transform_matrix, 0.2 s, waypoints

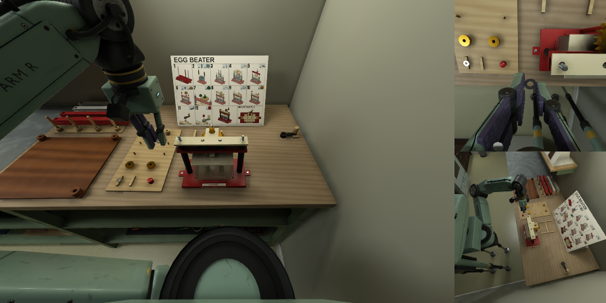R 521 182 205, 0 1 -100, 0 -100 -1, 15. Base. Head 0 48. Camera 235 0 474, 67 0 -74, 0 -100 0
matrix: 1.000 0.005 0.004 0.521 0.005 -1.000 0.009 0.182 0.004 -0.009 -1.000 0.205; gripper: 0.015
base: 0.000 0.000 0.000
head: -0.001 0.839

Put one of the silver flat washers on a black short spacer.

matrix: 1.000 0.005 0.001 0.537 0.005 -1.000 0.003 0.146 0.001 -0.003 -1.000 0.215; gripper: 0.006
head: 0.000 0.839
